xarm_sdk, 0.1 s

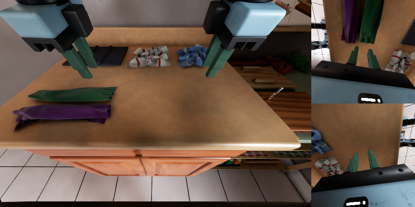R 468 -131 1029, 17 0 -99, -99 2 -17, 28. L 466 162 1026, 15 2 -99, 99 -4 15, 28. Base. Head 0 49. Camera 236 0 1157, 66 0 -75, 0 -100 0
right.set_servo_cartesian([468.5, -130.6, 1028.6, -170.4, 0.1, -90.9])
right.set_gripper_position(219)
left.set_servo_cartesian([465.8, 161.9, 1026.0, 171.3, -1.6, 88.2])
left.set_gripper_position(216)
base.move(0.0, 0.0, 0.0)
head.move(0.0, 48.6)

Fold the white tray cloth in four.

right.set_servo_cartesian([469.4, -130.0, 1028.7, -170.4, 0.1, -91.4])
left.set_servo_cartesian([466.7, 161.9, 1026.0, 171.3, -1.6, 88.7])
base.move(0.0, -0.2, 0.0)
head.move(0.2, 48.6)
